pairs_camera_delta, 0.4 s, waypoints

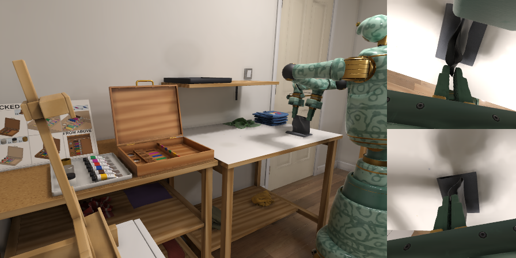R 681 -87 1600, -14 99 6, 83 9 54, 3. L 740 -66 1510, -22 96 17, 83 10 55, 9. Base. Camera 397, 0 -97 -23

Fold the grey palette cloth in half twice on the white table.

R: position x=-29 y=-21 z=-22 rotation rx=-1.8 ry=-0.7 rz=+3.1 grip=-3 | L: position x=-29 y=-18 z=-21 rotation rx=-2.0 ry=-1.0 rz=+2.8 grip=-7 | base forward=+0 left=+0 turn_left=+0.0
